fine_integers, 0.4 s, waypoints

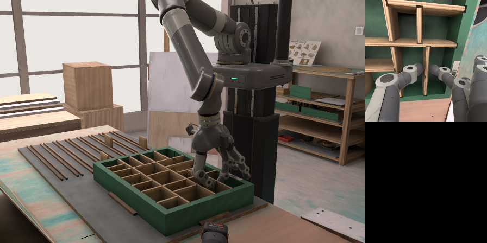R 531 288 68, -11 4 -99, -97 20 11, 12, tips 0 -19 175, 30 109 170, 0 17 178, -30 97 176. Base. Camera 1335 906 502, -71 -66 -25, -68 73 0
53104,28804,6773,19412,-23869,-1497,1231,0,-1877,17528,3034,10875,16981,0,1684,17777,-3034,9670,17586,0,0,0

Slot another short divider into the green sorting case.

53156,27892,11228,18797,-24408,-1518,1584,0,-2120,17531,3034,12413,15706,0,1938,17778,-3034,12359,15793,2,-1,-3
